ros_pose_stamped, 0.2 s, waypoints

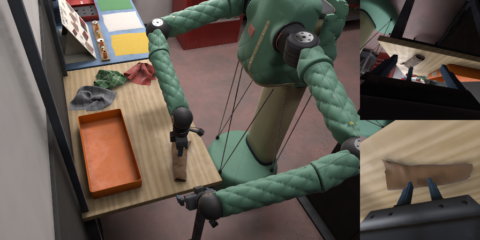R 642 350 901, 0 0 -100, 17 99 0, 38. L 667 601 939, 0 -67 -74, 100 0 0, 110. Base. Camera 966 1176 2011, -25 -65 -72, -95 31 5
right_pose: {position: {x: 0.6419, y: 0.3495, z: 0.9007}, orientation: {x: 0.083, y: 0.997, z: -0.002, w: 0.002}}
right_gripper: {position: 0.0376}
left_pose: {position: {x: 0.6674, y: 0.6013, z: 0.9388}, orientation: {x: 0.661, y: 0.658, z: -0.255, w: 0.254}}
left_gripper: {position: 0.1100}
base: {forward: 0.0000, left: 0.0000, turn_left: 0.000}

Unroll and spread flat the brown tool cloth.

right_pose: {position: {x: 0.6241, y: 0.3463, z: 0.8951}, orientation: {x: 0.131, y: 0.991, z: 0.001, w: -0.001}}
left_pose: {position: {x: 0.6675, y: 0.6014, z: 0.9384}, orientation: {x: 0.661, y: 0.658, z: -0.255, w: 0.254}}
